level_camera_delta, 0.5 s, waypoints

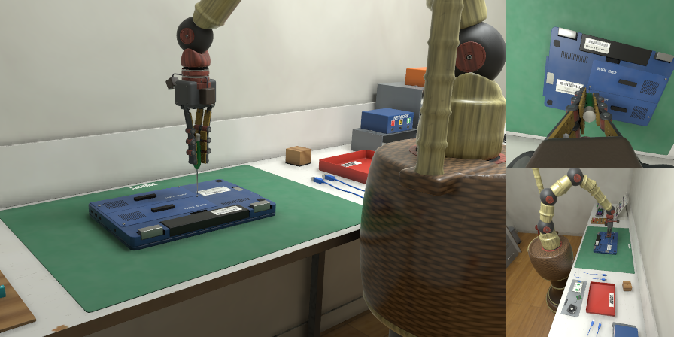R -127 312 1223, 1 100 0, -62 0 -79, 13. Base. Camera 448, 1 27 96, 100 -2 0

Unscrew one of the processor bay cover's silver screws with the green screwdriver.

R498500500501622500487 B501500500
